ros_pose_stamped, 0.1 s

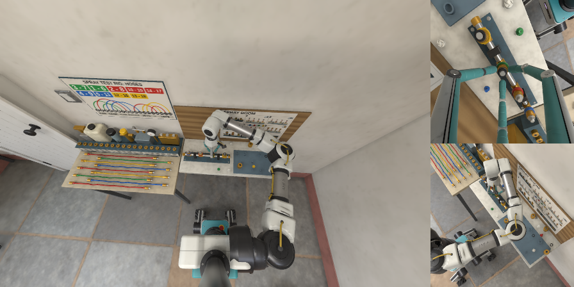R 538 22 89, 0 1 -100, -46 89 0, 27, tips 0 -19 200, 17 10 200, -17 10 200. Base. Camera 125 -4 980, 47 1 -88, 1 -100 0
pose: {position: {x: 0.5382, y: 0.0223, z: 0.0893}, orientation: {x: -0.234, y: 0.972, z: 0.002, w: 0.002}}
gripper: {position: 0.0266}
thumb: {thumb_x: 0.0000, thumb_y: -0.0193, thumb_z: 0.1998}
index: {index_x: 0.0172, index_y: 0.0101, index_z: 0.1998}
middle: {middle_x: -0.0169, middle_y: 0.0104, middle_z: 0.1995}
base: {forward: 0.0000, left: 0.0000, turn_left: 0.000}

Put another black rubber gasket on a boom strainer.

pose: {position: {x: 0.5383, y: 0.0223, z: 0.1009}, orientation: {x: -0.234, y: 0.972, z: 0.002, w: 0.002}}
gripper: {position: 0.0262}
thumb: {thumb_x: 0.0000, thumb_y: -0.0190, thumb_z: 0.1997}
index: {index_x: 0.0174, index_y: 0.0105, index_z: 0.1992}
middle: {middle_x: -0.0166, middle_y: 0.0104, middle_z: 0.1994}
base: {forward: 0.0000, left: 0.0002, turn_left: 0.000}
